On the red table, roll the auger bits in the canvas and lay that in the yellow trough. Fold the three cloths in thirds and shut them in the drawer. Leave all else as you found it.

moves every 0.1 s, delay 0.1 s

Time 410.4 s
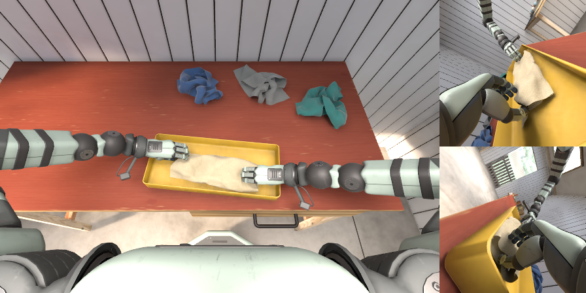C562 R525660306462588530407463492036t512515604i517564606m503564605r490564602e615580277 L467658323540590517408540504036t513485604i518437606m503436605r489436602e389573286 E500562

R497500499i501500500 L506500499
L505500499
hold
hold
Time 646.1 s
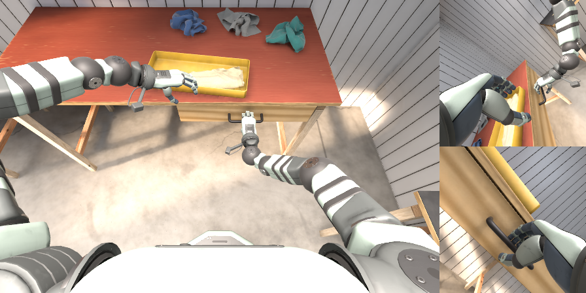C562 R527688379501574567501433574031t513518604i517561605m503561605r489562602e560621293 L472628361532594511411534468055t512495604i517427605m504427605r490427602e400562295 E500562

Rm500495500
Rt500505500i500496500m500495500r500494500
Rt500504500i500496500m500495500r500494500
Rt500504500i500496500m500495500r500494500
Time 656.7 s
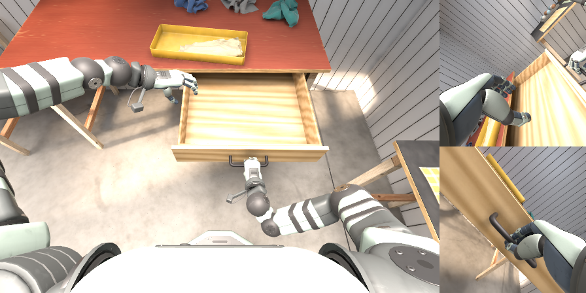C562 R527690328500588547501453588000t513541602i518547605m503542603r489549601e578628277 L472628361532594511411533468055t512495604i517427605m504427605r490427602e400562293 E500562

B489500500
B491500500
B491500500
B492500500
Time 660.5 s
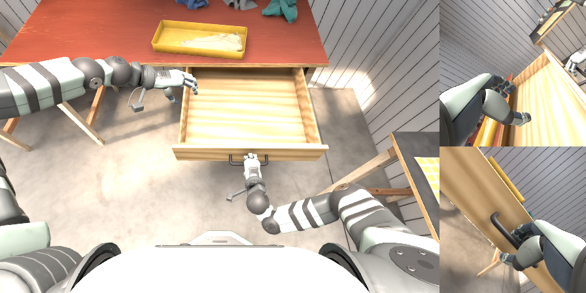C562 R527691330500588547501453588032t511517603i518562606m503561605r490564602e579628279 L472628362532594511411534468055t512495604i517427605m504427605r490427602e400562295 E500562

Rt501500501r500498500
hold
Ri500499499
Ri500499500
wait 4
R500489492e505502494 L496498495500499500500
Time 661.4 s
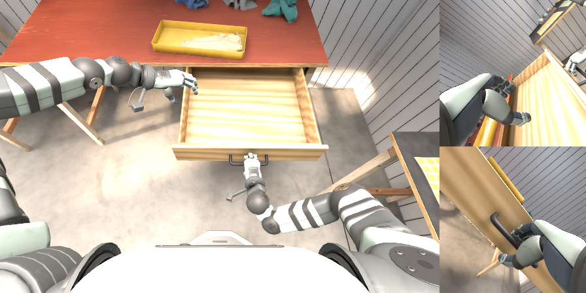C562 R527691330500588547501453588032t512517604i518561606m503562605r490562602e579628279 L472628362532594511411534468055t512495604i517427605m504427605r490427602e400562295 E500562

R500477486499500500500e513507480 L492496491500497500500
R503466483498498500500e523505474 L487494487500495500500
R508458485498495499500e531497477 L484493483500494500500
R512455492497490499500e542483484 L481493483500493500500
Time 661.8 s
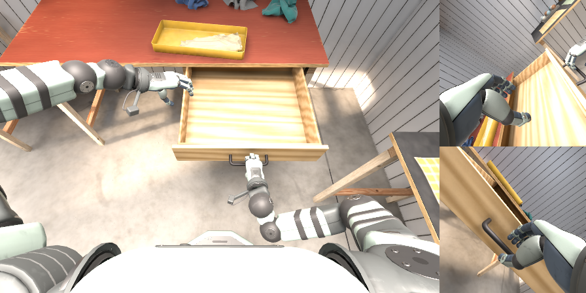C562 R528678324499589545498455589032t512517604i518561606m503562605r490562602e587629270 L468626357531594513414534463055t512495604i517427605m504427605r490427602e394561290 E500562

R515454498496485499500e551465494 L481493484500493500500
R516455501496483499500e555449501 L482494484500493500500
R516455502496483500500 L483494484500493500500
R515458501496485499500e547428502 L484493484500494500500
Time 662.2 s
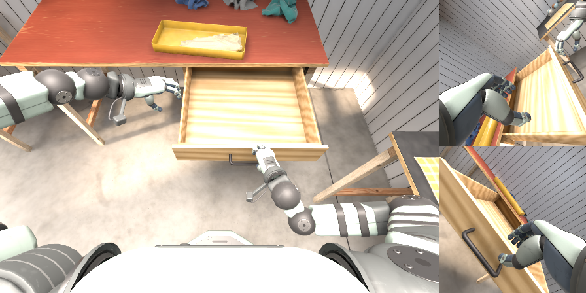C562 R533659325491592539477460589032t512517604i518561606m503562605r490562602e608610269 L460624351530594517418534454055t512495604i517427605m504427605r490427602e386560280 E500562

R514461499496486499500e537429497 L484494485500495500500
R516462502496489500500 L483494485500494500500
R519461506496492500500 L482494484500493500500
R521460509497496500500 L482493483500494500500
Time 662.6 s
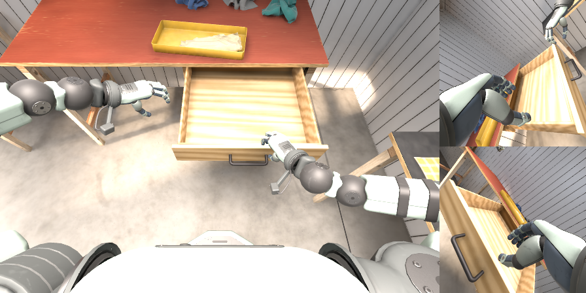C562 R540643326486593533463464586032t512517604i518561606m503562605r490562602e621585265 L453622345528594519422534447055t512495604i517427605m504427605r490427602e380561270 E500562

R523460512498498499500 L481493484500494500500
R522462513 L481493484500493500500
R522461515 L482493484500493500500
R521463513 L483494484500494500500
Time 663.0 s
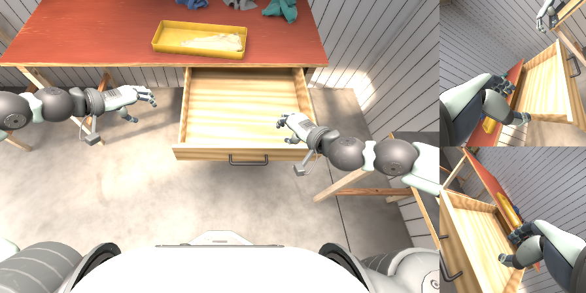C562 R549627332486594531461466586032t512517604i518561606m503562605r490562602e624574258 L445619339526594522428534440055t512495604i517427605m504427605r490427602e375565258 E500562

R519465512 L484494485500494500500
R516472510 L486495488500495500500
R512479508 L490496491500497501500
R507487504 L494498494500498501500
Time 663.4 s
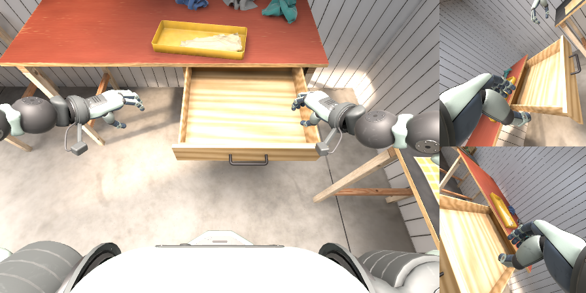C562 R555615336486594531461466586032t512517604i518561606m503562605r490562602e625570256 L439617334525594524432534435055t512495604i517427605m504427605r490427602e373570250 E500562

R503494502
hold
hold
L500499499
hold
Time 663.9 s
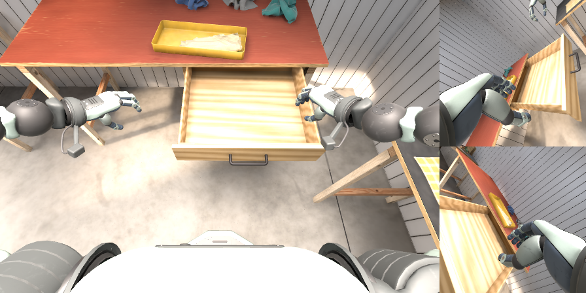C562 R556614337486594531461466586032t512517604i518561606m503562605r490562602e625570255 L438617334524594524433534434055t512495604i517427605m504427605r490427602e373570248 E500562

hold
R500500498
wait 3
B501502500
B503507500
B507515500
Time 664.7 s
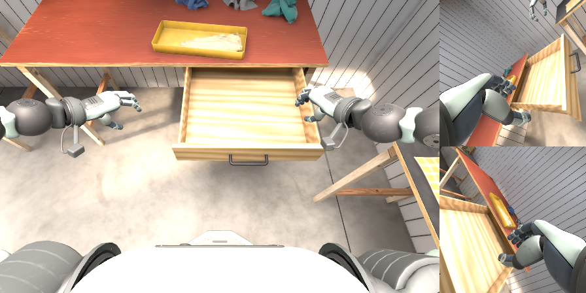C562 R556614337486594531461466586032t512517604i518561606m503562605r490562602e624570256 L438617334524594524433534434055t512495604i517427605m504427605r490427602e372570249 E500562

B510524500
B514532500
B517538500
B520544500
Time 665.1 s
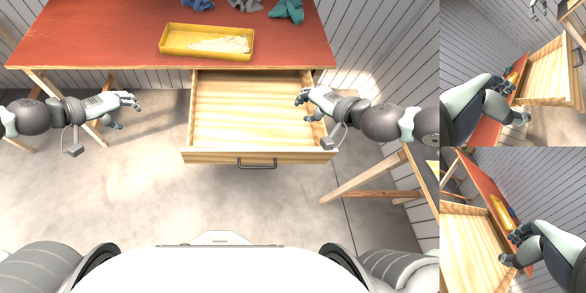C562 R556614337486594531461466586032t512517604i518561606m503562605r490562602e624570256 L438617334524594524433534434055t512495604i517427605m504427605r490427602e372570249 E500562

B522550500
B525556500
B527559500
B528563501
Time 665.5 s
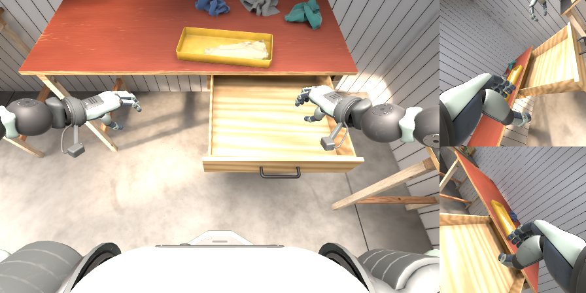C562 R556614337486594531461466586032t512517604i518561606m503562605r490562602e625570256 L438617334524594524433534434055t512495604i517427605m504427605r490427602e373570249 E500562

B529566501
B529567500
R499499498 B530567500
B530567500
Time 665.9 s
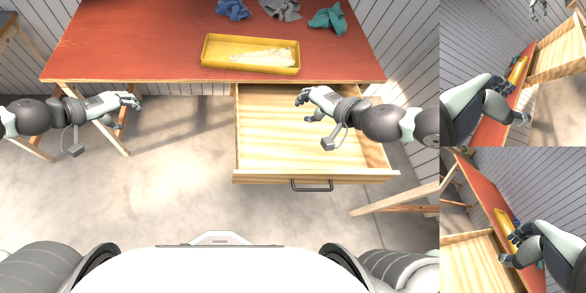C562 R556614337486594531461466586032t512517604i518561606m503562605r490562602e625570255 L438617334524594524433534434055t512495604i517427605m504427605r490427602e373570248 E500562

B530566500
B528564500
B527561500
B525556500
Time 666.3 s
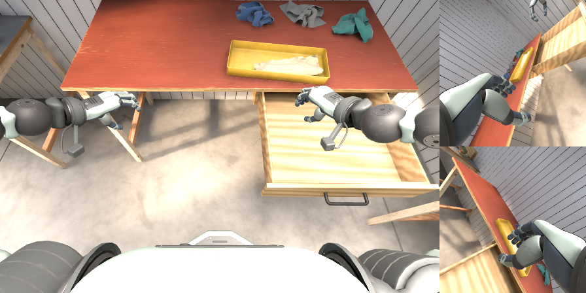C562 R556614336486594530461467586032t512517604i518561606m503562605r490562602e626570255 L439617333524594524433534434055t512495604i517427605m504427605r490427602e374570248 E500562

B523552500
B521547500
B518540500
B515534500
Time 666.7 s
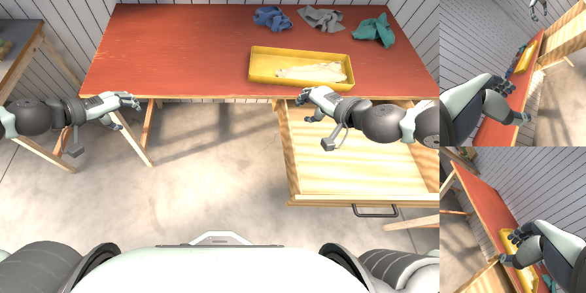C562 R556614336486594531461467586032t512517604i518561606m503562605r490562602e626570255 L439617333524594524433534434055t512495604i517427605m504427605r490427602e374570248 E500562

B512526501
B509519500
B505510500
hold
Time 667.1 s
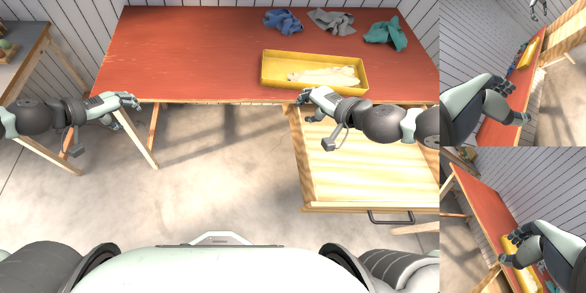C562 R557614336486594530461467586032t512517604i518561606m503562605r490562602e626570254 L439617333524594524433534434055t512495604i517427605m504427605r490427602e374570248 E500562

B504500500
B510500500
B517500500
B523500500
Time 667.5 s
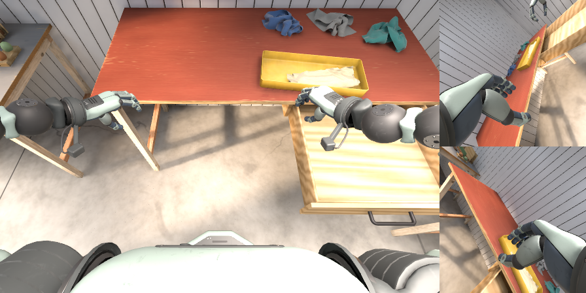C562 R556613337486594531461466586032t512517604i518561606m503562605r490562602e624570257 L438616334524594524433534434055t512495604i517427605m504427605r490427602e372570250 E500562

B530500500
B535500500
B540499500
B545499500
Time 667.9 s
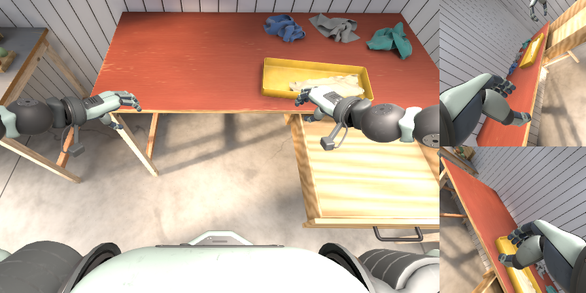C562 R556614337486594531461466586032t512517604i518561606m503562605r490562602e625570256 L438617334524594524433534434055t512495604i517427605m504427605r490427602e373570249 E500562

B549499500
B552499500
B556499500
B559499500
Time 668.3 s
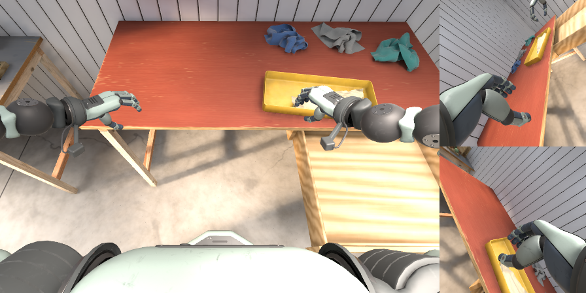C562 R556614337486594531461466586032t512517604i518561606m503562605r490562602e625570256 L438617334524594524433534434055t512495604i517427605m504427605r490427602e373570249 E500562

B561499500
B562498500
B563498500
B564499500
